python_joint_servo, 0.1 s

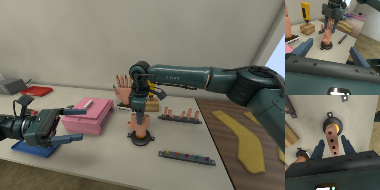R joints 100 12 -94 84 -81 89 171, 468 4 143, 0 0 -100, -99 16 0, 50. L joints 86 93 -97 124 -15 39 -90, 381 209 199, 31 -93 -22, -95 -31 0, 110. Torso joints 266. Base. Camera 119 -1 475, 85 -1 -53, -1 -100 0
right.servo_j([1.739, 0.215, -1.635, 1.467, -1.406, 1.555, 2.981])
right.gripper.move(0.050)
left.servo_j([1.500, 1.616, -1.700, 2.161, -0.259, 0.688, -1.565])
left.gripper.move(0.110)
torso.move(0.266)
base.move(0.000, 0.000, 0.000)

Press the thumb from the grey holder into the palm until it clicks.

right.servo_j([1.784, 0.236, -1.606, 1.496, -1.391, 1.591, 2.909])
right.gripper.move(0.047)
